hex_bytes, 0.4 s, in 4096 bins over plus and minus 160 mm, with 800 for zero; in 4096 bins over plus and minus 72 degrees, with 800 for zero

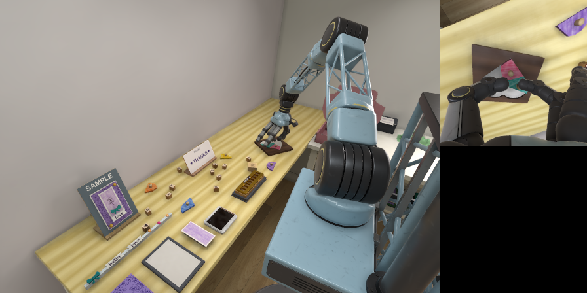R 342 706 1230, -10 99 -7, -83 -12 -54, 17, tips 0 -21 158, 30 117 164, 0 19 160, -30 117 164. Camera 765, 2 52 85, 100 -3 0

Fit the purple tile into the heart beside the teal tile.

95398F71C7FA7B6A68E2A8008008008008367D48008008008008227E8
